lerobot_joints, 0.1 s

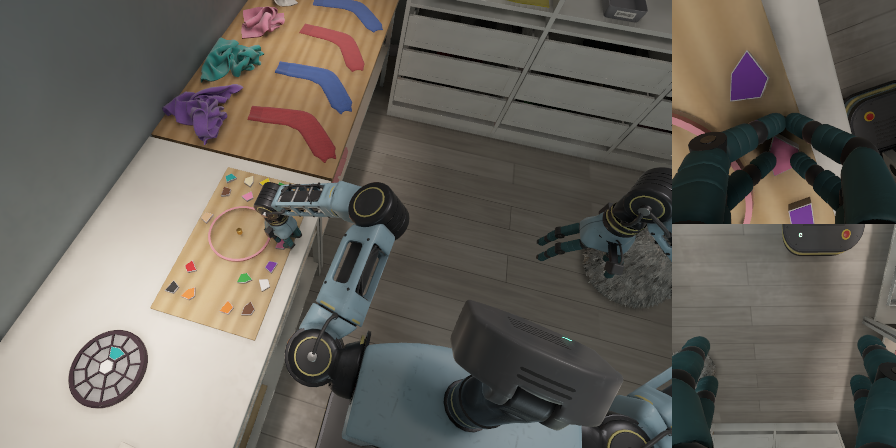R joints 105 52 -72 107 -71 115 150, 412 -213 1090, 0 0 -100, 0 100 0, 112, tips 19 -66 131, 19 66 131, -19 66 131, -19 -66 131. L joints 107 -14 122 105 -94 -61 -17, 416 446 811, 10 -3 -99, -34 -94 0, 0, tips 19 8 129, 19 -6 128, -19 -14 130, -19 13 130. Torso joints 630. Base. Camera -54 178 1791, 49 12 -86, 28 -96 2
{"right_j1.pos": 104.8, "right_j2.pos": 52.0, "right_j3.pos": -72.1, "right_j4.pos": 106.7, "right_j5.pos": -71.3, "right_j6.pos": 115.0, "right_j7.pos": 150.3, "right_grip.pos": 100, "right_thumb_x.pos": 18.6, "right_thumb_y.pos": -65.8, "right_thumb_z.pos": 131.2, "right_index_x.pos": 18.6, "right_index_y.pos": 65.7, "right_index_z.pos": 131.2, "right_middle_x.pos": -18.6, "right_middle_y.pos": 65.7, "right_middle_z.pos": 131.2, "right_ring_x.pos": -18.6, "right_ring_y.pos": -65.7, "right_ring_z.pos": 131.2, "left_j1.pos": 106.8, "left_j2.pos": -13.6, "left_j3.pos": 122.5, "left_j4.pos": 104.8, "left_j5.pos": -93.6, "left_j6.pos": -60.6, "left_j7.pos": -17.1, "left_grip.pos": 0, "left_thumb_x.pos": 18.6, "left_thumb_y.pos": 8.0, "left_thumb_z.pos": 129.2, "left_index_x.pos": 18.6, "left_index_y.pos": -6.4, "left_index_z.pos": 128.4, "left_middle_x.pos": -18.6, "left_middle_y.pos": -14.1, "left_middle_z.pos": 129.6, "left_ring_x.pos": -18.6, "left_ring_y.pos": 13.2, "left_ring_z.pos": 129.6, "t1.pos": 629.9, "forward.pos": 0.0, "left.pos": 0.0, "turn_left.pos": 0.0}

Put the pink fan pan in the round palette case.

{"right_j1.pos": 104.8, "right_j2.pos": 52.1, "right_j3.pos": -72.1, "right_j4.pos": 106.8, "right_j5.pos": -71.2, "right_j6.pos": 115.0, "right_j7.pos": 150.3, "right_grip.pos": 100, "right_thumb_x.pos": 18.6, "right_thumb_y.pos": -65.8, "right_thumb_z.pos": 131.2, "right_index_x.pos": 18.6, "right_index_y.pos": 65.7, "right_index_z.pos": 131.2, "right_middle_x.pos": -18.6, "right_middle_y.pos": 65.7, "right_middle_z.pos": 131.2, "right_ring_x.pos": -18.6, "right_ring_y.pos": -65.7, "right_ring_z.pos": 131.2, "left_j1.pos": 107.9, "left_j2.pos": -14.3, "left_j3.pos": 121.6, "left_j4.pos": 105.6, "left_j5.pos": -94.4, "left_j6.pos": -61.5, "left_j7.pos": -16.8, "left_grip.pos": 0, "left_thumb_x.pos": 18.6, "left_thumb_y.pos": 5.2, "left_thumb_z.pos": 128.3, "left_index_x.pos": 18.6, "left_index_y.pos": -3.0, "left_index_z.pos": 126.6, "left_middle_x.pos": -18.6, "left_middle_y.pos": -6.1, "left_middle_z.pos": 126.6, "left_ring_x.pos": -18.6, "left_ring_y.pos": 6.1, "left_ring_z.pos": 127.3, "t1.pos": 629.9, "forward.pos": 0.0, "left.pos": 0.0, "turn_left.pos": 0.0}
